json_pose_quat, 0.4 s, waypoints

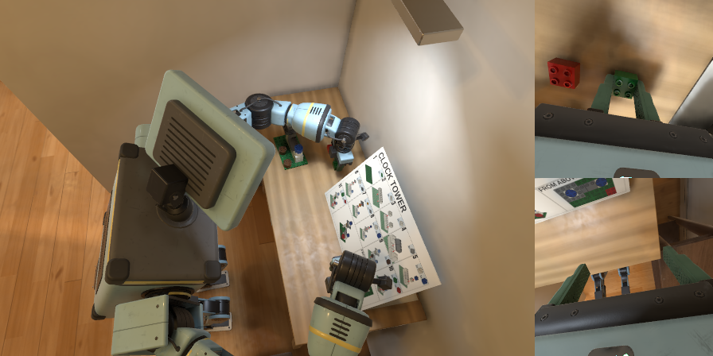R 500 -210 204, 0 0 -100, 0 -100 0, 110. L 644 284 19, 1 0 -100, 5 -100 0, 30. Base. Camera 315 -363 1116, 4 49 -87, 99 -13 -3
{"right": {"position": [0.500, -0.210, 0.204], "rotation": [0.002, -1.000, 0.000, 0.000], "gripper": 0.110}, "left": {"position": [0.644, 0.284, 0.019], "rotation": [0.002, -1.000, -0.023, -0.004], "gripper": 0.030}, "base": [0.000, 0.000, 0.000]}

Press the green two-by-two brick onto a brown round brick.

{"left": {"position": [0.617, 0.292, 0.056], "rotation": [0.000, -1.000, -0.027, 0.000], "gripper": 0.000}}
